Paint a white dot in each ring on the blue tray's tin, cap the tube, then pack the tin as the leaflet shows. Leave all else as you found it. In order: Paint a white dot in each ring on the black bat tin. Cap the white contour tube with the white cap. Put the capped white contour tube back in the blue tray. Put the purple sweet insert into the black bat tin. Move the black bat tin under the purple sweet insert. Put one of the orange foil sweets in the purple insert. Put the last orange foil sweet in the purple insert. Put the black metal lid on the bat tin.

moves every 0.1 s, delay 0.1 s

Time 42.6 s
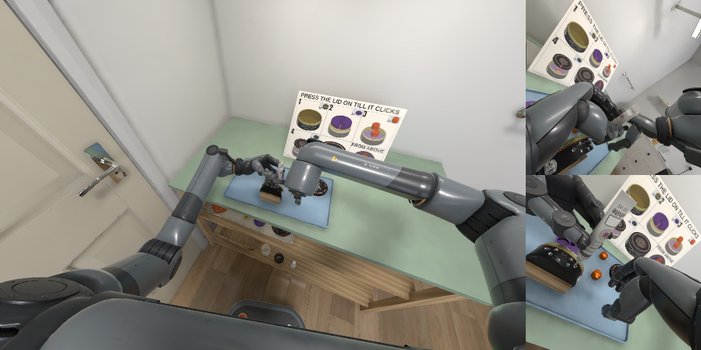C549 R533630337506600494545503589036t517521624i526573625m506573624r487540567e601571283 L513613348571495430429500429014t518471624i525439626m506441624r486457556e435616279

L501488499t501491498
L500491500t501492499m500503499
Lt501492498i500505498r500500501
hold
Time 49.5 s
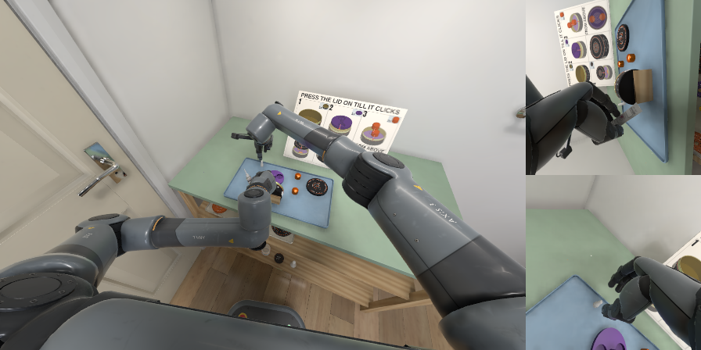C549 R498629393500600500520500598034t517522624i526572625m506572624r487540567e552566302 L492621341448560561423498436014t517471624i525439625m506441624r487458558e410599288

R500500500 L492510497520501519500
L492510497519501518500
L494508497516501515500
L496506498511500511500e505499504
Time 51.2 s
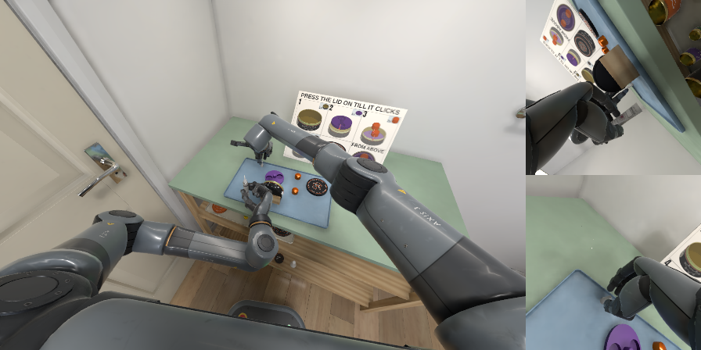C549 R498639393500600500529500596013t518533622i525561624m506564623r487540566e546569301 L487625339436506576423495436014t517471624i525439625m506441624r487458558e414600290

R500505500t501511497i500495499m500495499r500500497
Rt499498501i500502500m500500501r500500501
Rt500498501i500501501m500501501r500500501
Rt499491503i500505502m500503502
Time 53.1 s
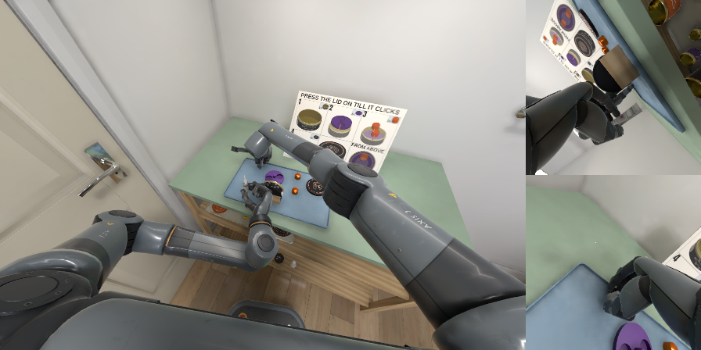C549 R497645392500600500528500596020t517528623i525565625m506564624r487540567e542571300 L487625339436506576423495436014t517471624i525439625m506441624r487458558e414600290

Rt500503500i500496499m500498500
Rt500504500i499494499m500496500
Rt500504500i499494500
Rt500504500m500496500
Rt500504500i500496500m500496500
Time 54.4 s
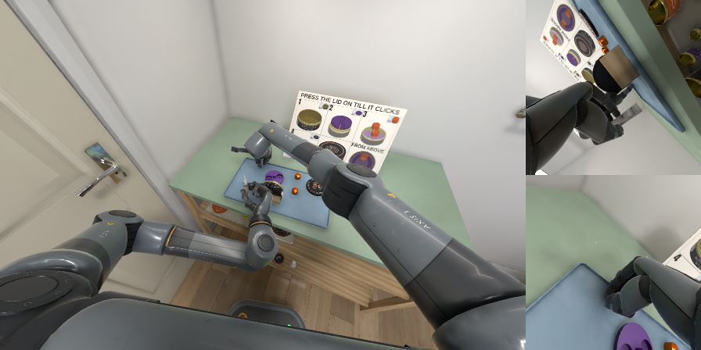C549 R497645392500600500528500596005t517535623i524555624m506558624r487540565e542571300 L487625339436506576423495436014t517471624i525439625m506441624r487458558e414600290

R500501500r500500497
Ri500497499r500500497
Rt501507498r500500497
Rt501509498m500495498r500500497
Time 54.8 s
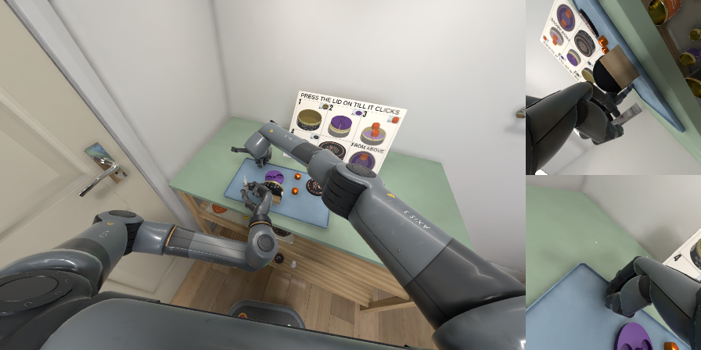C549 R497645392500600500528500596005t517535623i524555624m506558624r487540561e542571300 L487625339436506576423495436014t517471624i525439625m506441624r487458558e414600290

Ri500496499
Rt501510497r500501498
hold
hold
R501496500r500501499
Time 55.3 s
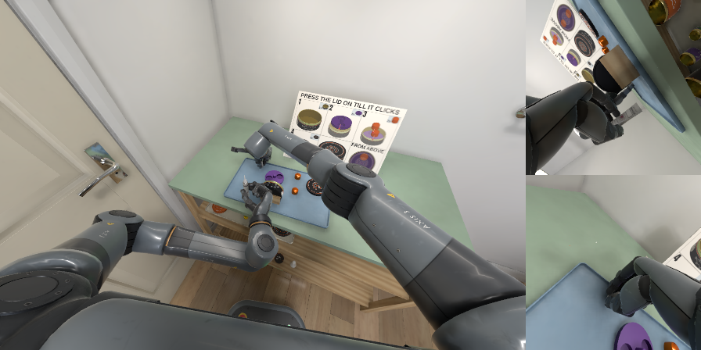C549 R497645392500600500528500596004t517536623i524555624m506558624r487541558e542571300 L487625339436506576423495436014t517471624i525439625m506441624r487458558e414600290

R501491500
R500481499
R499473497500501500500
R497469489500504500500
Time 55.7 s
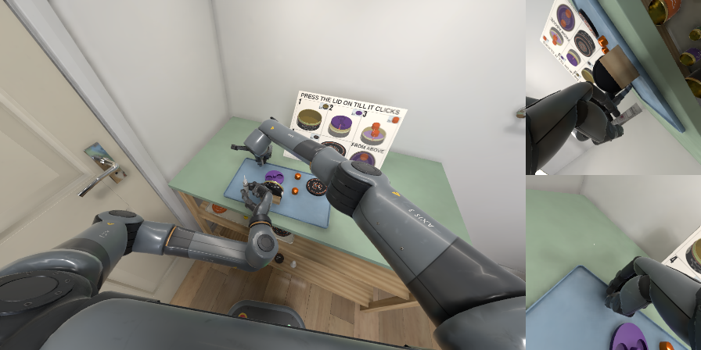C549 R497641392500600500528500596004t517536623i524555624m506558625r487542557e545569301 L487625339436506576423495436014t517471624i525439625m506441624r487458558e414600290

R495468479500508500500
R494468470499511500500
R492469465499514500500
R491469462499515499500
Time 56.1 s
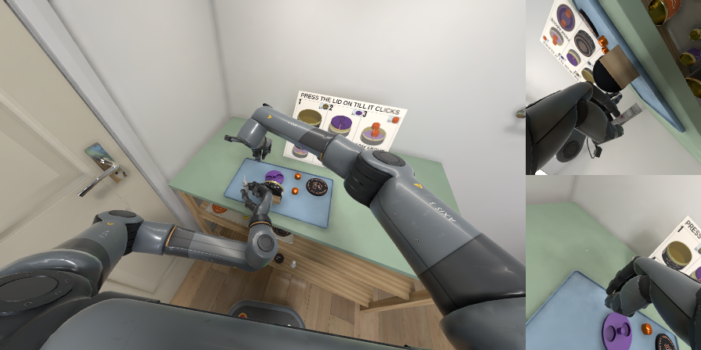C549 R495626382500600500541500591004t517536623i524555624m506558625r487542557e555563303 L487625339436506576423495436014t517471624i525439625m506441624r487458558e414600290

R491469462498515499500e500491502
R491469462498515499500e498486502
R491470462498515499500e494477503
R491469462499515499500t500508498m500494497r500501499e493469503
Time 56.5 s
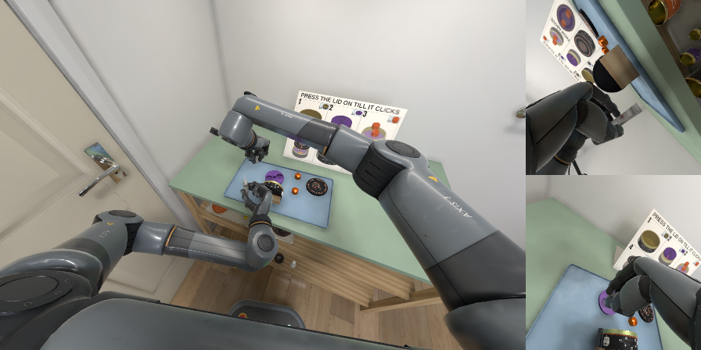C549 R492614367500600500558500581004t517536623i524555624m506558625r487542557e556559304 L487625339436506576423495436014t517471624i525439625m506441624r487458558e414600290

R491469462499514499500e490466502
R491468462498515499500e488463499
R491471463498514499500e486466498
R494484472498511499500e489475497
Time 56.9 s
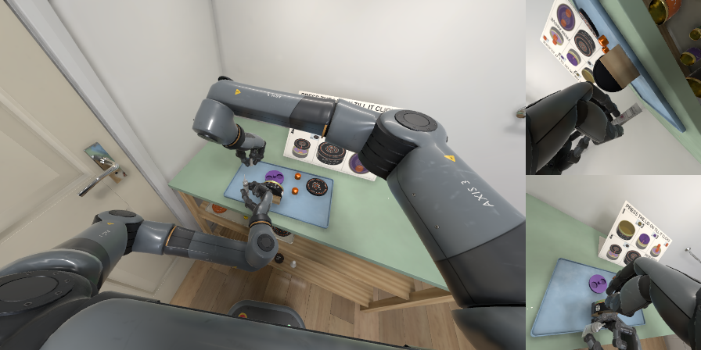C549 R488600351501600499575500566004t517536623i524555624m506557624r486543556e552544304 L487625339436506576423495436014t517471624i525439625m506441624r487458558e414600290

R496498483498507500500e491485498
R498506492e495494499
R499508497e498496499
R500506499
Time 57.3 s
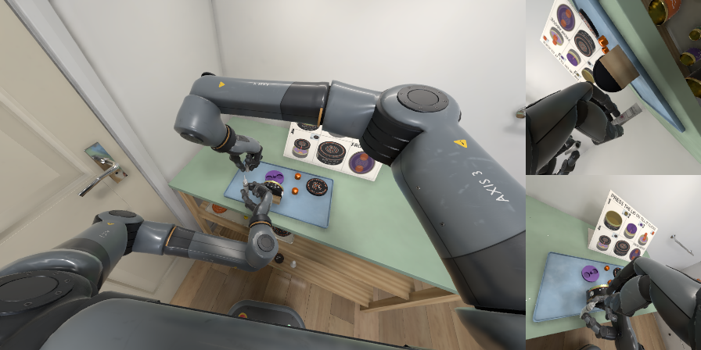C549 R486597342501600497582501557004t517536623i524555624m506557624r486543556e549537304 L487625339436506576423495436014t517471624i525439625m506441624r487458558e414600290

hold
hold
hold
hold
R498502501
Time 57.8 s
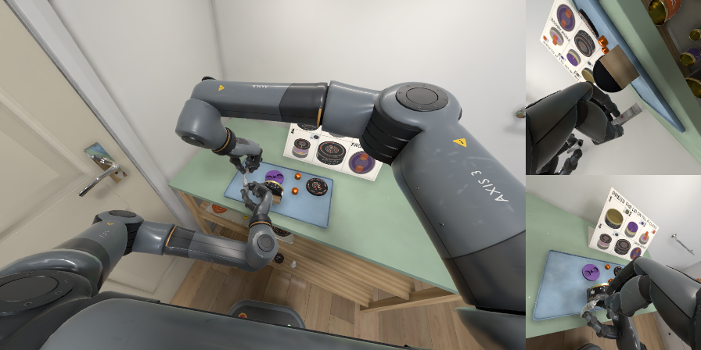C549 R486599342501600497582501558004t517536623i524555624m506557624r486543556e548536304 L487625339436506576423495436014t517471624i525439625m506441624r487458558e414600290

R497503502e496497499
R497504503e494496499
R498504503e496497499
R497504502e495498499
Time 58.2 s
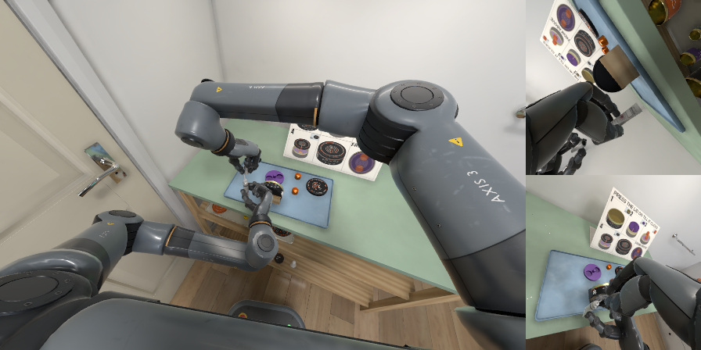C549 R485601343501600497582501558004t517536623i524555624m506557624r486543556e546535303 L487625339436506576423495436014t517471624i525439625m506441624r487458558e414600290

R497504502e495498499
R498504502e495497499
R498503502e495497499
R498504502e496498499
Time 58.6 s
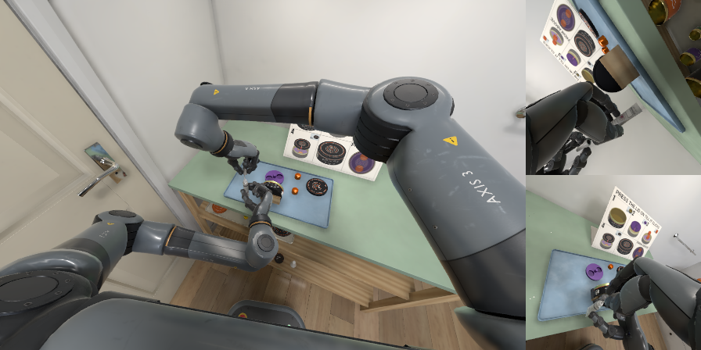C549 R484602344501600497582501558004t517536623i524555624m506557624r486543556e545535303 L487625339436506576423495436014t517471624i525439625m506441624r487458558e414600290

R499505501e497497499
R500505500e498500500
R500505499
R500505499
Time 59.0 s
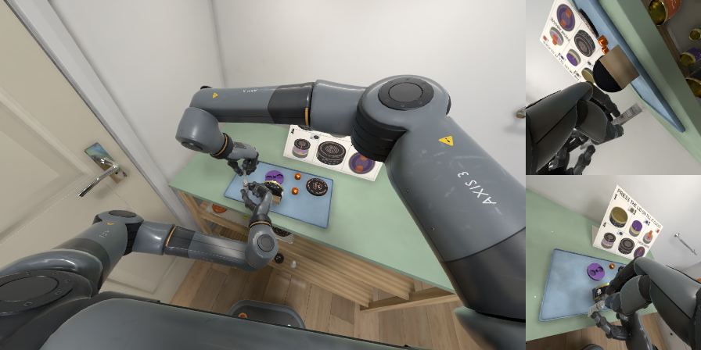C549 R483604344501600497582501558004t517536623i524555624m506557624r486543556e543534303 L487625339436506576423495436014t517471624i525439625m506441624r487458558e414600290

R500505500
R501505500
R501505499
R500505499t501510497i500497499
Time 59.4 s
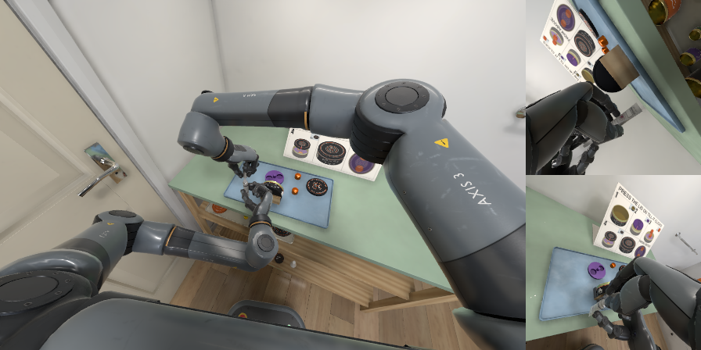C549 R484607344501600497582501558004t517536623i524555624m506557624r486543556e543535303 L487625339436506576423495436014t517471624i525439625m506441624r487458558e414600290

R500505500
R500505500
R500505500
R500503500
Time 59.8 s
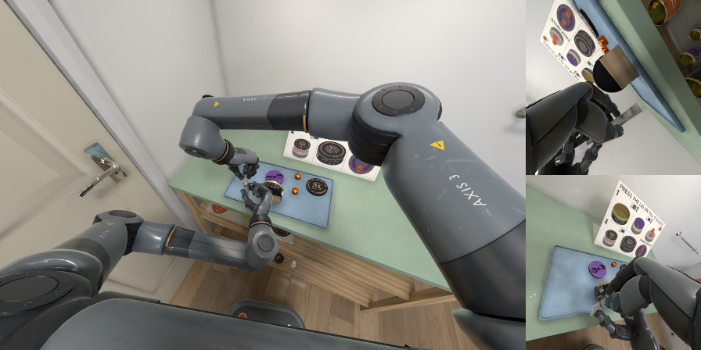C549 R483609344501600497582501558004t517536623i524555624m506557624r486543556e543536303 L487625339436506576423495436014t517471624i525439625m506441624r487458558e414600290

R500502499
R500502499
R500503500
R500500500
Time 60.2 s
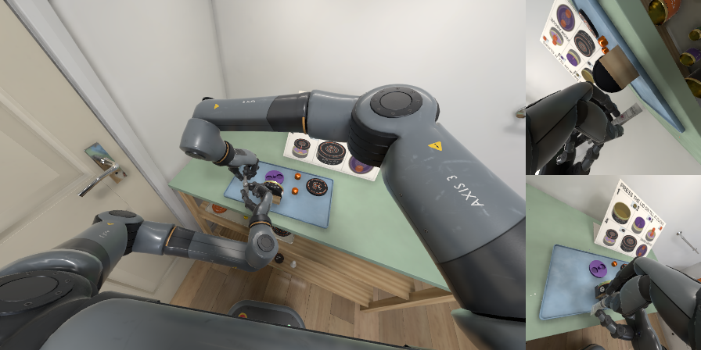C549 R483610344501600497582501558004t517536623i524555624m506557624r486543556e543537303 L487625339436506576423495436014t517471624i525439625m506441624r487458558e414600290

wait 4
L500500500
hold
R500499500
R500498500
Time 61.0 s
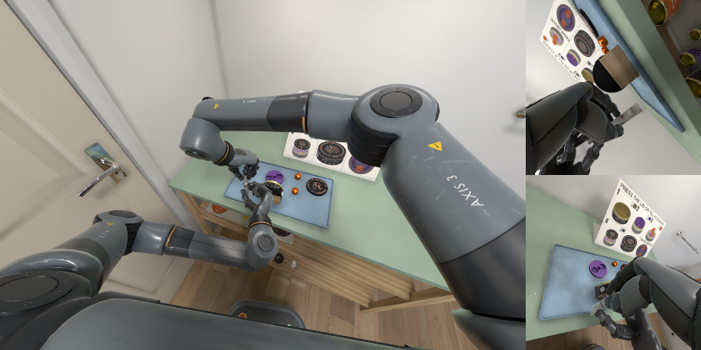C549 R483610344501600497582501558004t517536623i524555624m506557624r486543556e543537303 L487625339436506576423495436014t518471624i525439625m506441624r487458558e414600290

R500497500
hold
hold
hold
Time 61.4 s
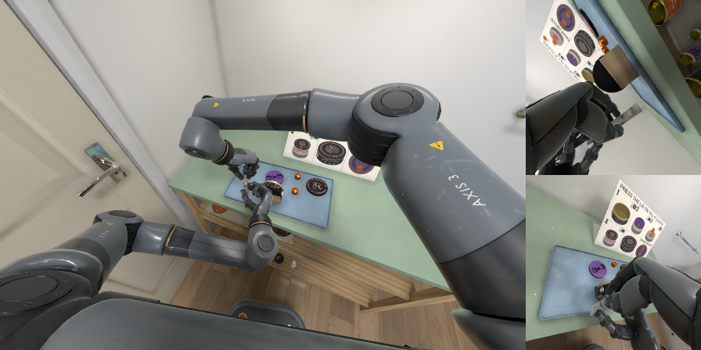C549 R483609344501600497582501558004t517536623i524555624m506557624r486543556e543537303 L487625339436506576423495436014t517471624i525439625m506441624r487458558e414600290

hold
R500499500
R500499500501501500500
R499499501
R499501500
R500502500
R500502500
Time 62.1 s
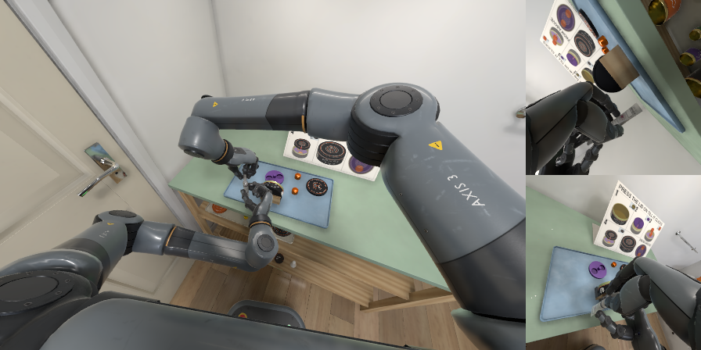C549 R483609344501600498582501557004t517536623i524555624m506557624r486543556e542537303 L487625339436506576423495436014t517471624i525439625m506441624r487458558e414600290

R500502500
R500502499
R500502499
R500503500
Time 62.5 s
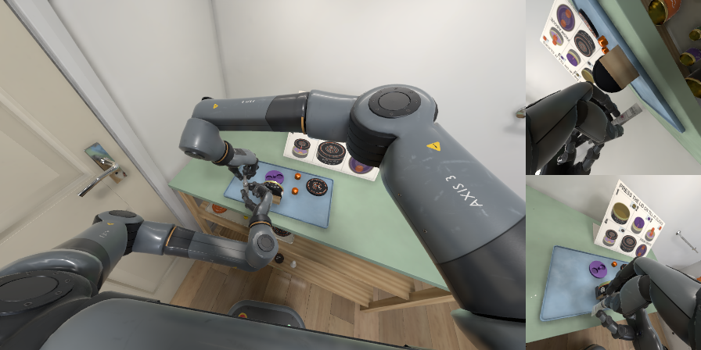C549 R483610344501600498582501557004t517536623i524555624m506557624r486543556e542537303 L487625339436506576423495436014t517471624i525439625m506441624r487458558e414600290

R500500500
hold
Rt499509497
hold
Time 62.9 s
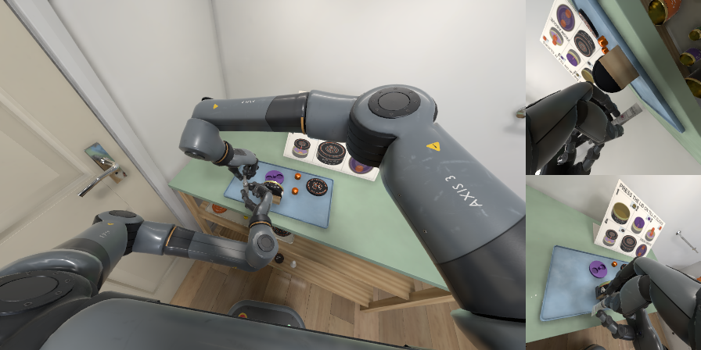C549 R483610344501600498582501557004t517536623i524555624m506557624r486543556e542537303 L487625339436506576423495436014t518471624i525439625m506441624r487458558e414600290

hold
hold
R500499500
R500498500
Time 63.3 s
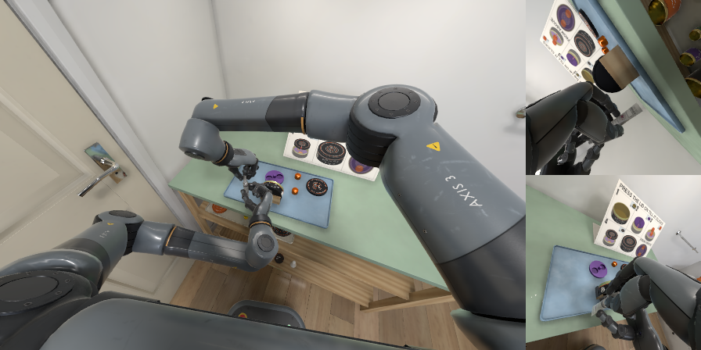C549 R483610344501600498582501557004t517536623i524555624m506558624r486543556e542537303 L487625339436506576423495436014t518471624i525439625m506441624r487458558e414600290

R500497500
hold
hold
hold
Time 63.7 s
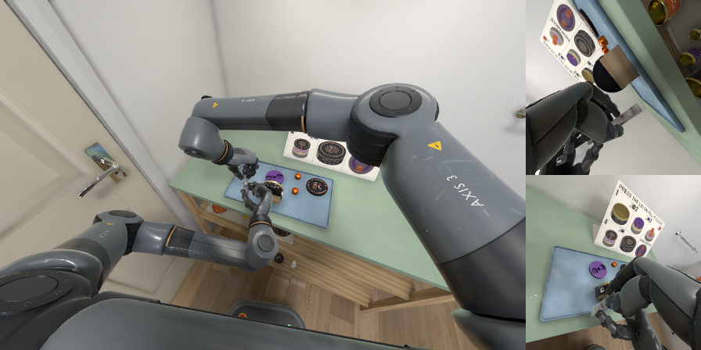C549 R483609344501600498582501557004t516536623i524555624m506558624r486543556e542537303 L487625339436506576423495436014t517471624i525439625m506441624r487458558e414600290

hold
R501499499
R502499498499500500500
R502499498t501509497i500498499
R501501499
R500502500
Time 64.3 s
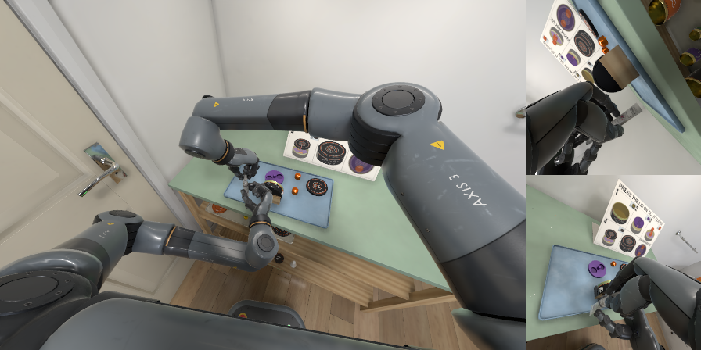C549 R484609343501600497582501557004t517536623i524555624m506558624r486543556e543536303 L487625339436506576423495436014t517471624i525439625m506441624r487458558e414600290

R500502500
R500502500
R500502499 Lt499492498
R500502499
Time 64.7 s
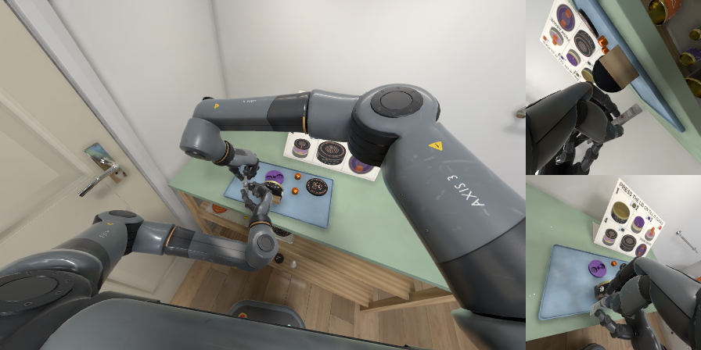C549 R484610343501600497582501557004t517536623i524555624m506558624r486543556e543537303 L487625339436506576423495436014t517471624i525439625m506441624r487458558e414600290

R500503500
R500499500
hold
hold
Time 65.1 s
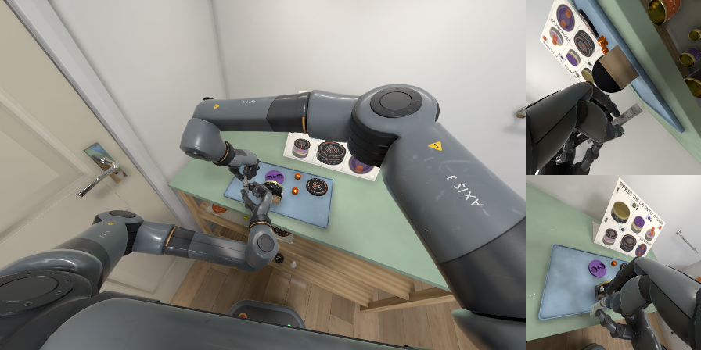C549 R484610343501600497582501557004t517536623i524555624m506558624r486543556e543537303 L487625339436506576423495436014t516471624i525440625m506440624r487458558e414600290

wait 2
R500500500
hold
R500499500
R500498500
R500497500 Lt502492498m500504498
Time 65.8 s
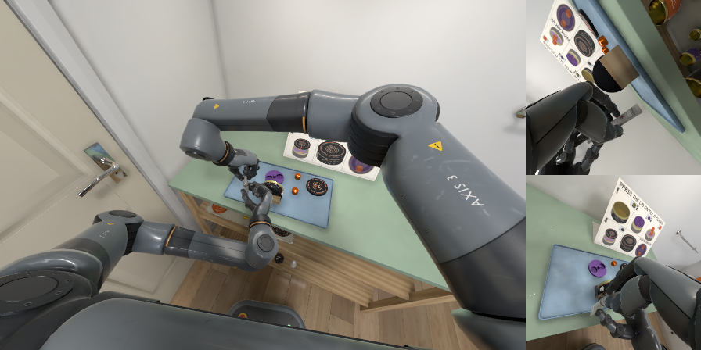C549 R484610343501600497582501557004t517536623i524555624m506558624r486543556e543537303 L487625339436506576423495436014t516471624i525440625m506440624r487458558e414600290

hold
hold
hold
hold
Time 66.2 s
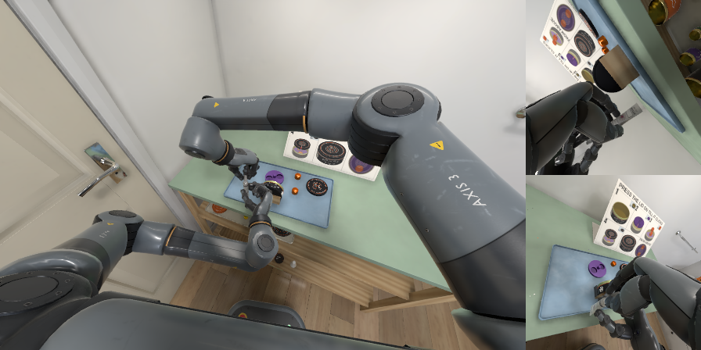C549 R484609343501600497582501557004t517536623i524555624m506558624r486543556e543537303 L487625339436506576423495436014t517471624i525440625m506441624r487458558e414600290

hold
R499499500500499499500
hold
R499500500
R500502500
